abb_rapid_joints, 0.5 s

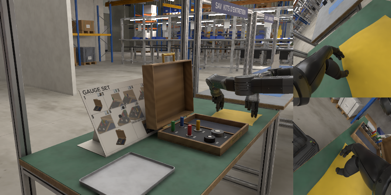R joints 77 58 -80 130 91 -56 -24, 326 -107 34, 0 0 -100, -1 100 0, 46, tips 15 16 124, 24 77 125, 7 78 125, -10 40 66, -22 39 60. L joints 90 -3 -91 51 114 -60 -51, 538 -147 33, 0 0 -100, 11 99 0, 46, tips 15 -16 125, 23 -77 125, 7 -77 125, -10 -40 66, -21 -39 59. Torso joints 217. Base. Camera 280 1455 473, 43 -88 -23, -90 -44 0
T_ROB_R: MoveAbsJ [76.6,57.8,-80.4,129.8,91.3,-56.4,-24.0], vmax, fine, tool0;
T_ROB_R: g_MoveTo 46.1;
T_ROB_R: Set_thumb [14.9,16.2,124.3];
T_ROB_R: Set_index [23.6,76.9,125.2];
T_ROB_R: Set_middle [6.5,77.5,125.3];
T_ROB_R: Set_ring [-10.2,40.2,66.4];
T_ROB_R: Set_little [-21.7,39.2,59.6];
T_ROB_L: MoveAbsJ [90.4,-2.6,-91.1,50.8,114.0,-59.6,-51.5], vmax, fine, tool0;
T_ROB_L: g_MoveTo 46.3;
T_ROB_L: Set_thumb [15.2,-16.0,124.6];
T_ROB_L: Set_index [23.4,-77.3,125.1];
T_ROB_L: Set_middle [6.6,-77.3,125.5];
T_ROB_L: Set_ring [-10.2,-39.9,65.8];
T_ROB_L: Set_little [-21.4,-39.0,59.2];
Set_torso [216.5];
Set_base [0.0,0.0,0.0];

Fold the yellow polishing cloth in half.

T_ROB_R: MoveAbsJ [74.2,57.5,-81.6,128.6,89.4,-54.9,-26.2], vmax, fine, tool0;
T_ROB_R: g_MoveTo 46.4;
T_ROB_R: Set_thumb [15.2,15.8,124.3];
T_ROB_R: Set_index [23.8,76.3,125.4];
T_ROB_R: Set_middle [6.8,77.4,125.4];
T_ROB_R: Set_ring [-10.3,39.6,66.4];
T_ROB_R: Set_little [-21.4,39.3,59.6];
T_ROB_L: MoveAbsJ [88.2,-3.0,-91.1,49.4,113.0,-58.7,-53.1], vmax, fine, tool0;
T_ROB_L: g_MoveTo 46.1;
T_ROB_L: Set_thumb [15.1,-16.6,124.5];
T_ROB_L: Set_index [23.4,-76.6,125.7];
T_ROB_L: Set_middle [6.6,-77.4,125.5];
T_ROB_L: Set_ring [-10.2,-39.9,66.0];
T_ROB_L: Set_little [-21.0,-39.1,59.1];
Set_base [0.0,0.2,0.0];
